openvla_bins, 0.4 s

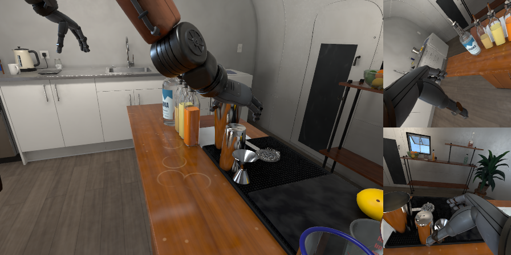R 100 -43 502, 8 45 89, 99 6 -12, 81, tips 13 -10 103, 18 89 104, 3 90 105, -11 90 102. L -382 -253 684, -2 92 39, -44 34 -83, 81, tips 13 10 103, 18 -89 104, 3 -89 105, -11 -90 102. Camera 362, 2 -92 -39

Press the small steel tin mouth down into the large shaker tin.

132 136 142 130 131 130 255 128 128 128 128 128 128 128 128 128 128 128 128 128 128 128 128 128 128 255 128 128 128 128 128 128 128 128 128 128 128 128
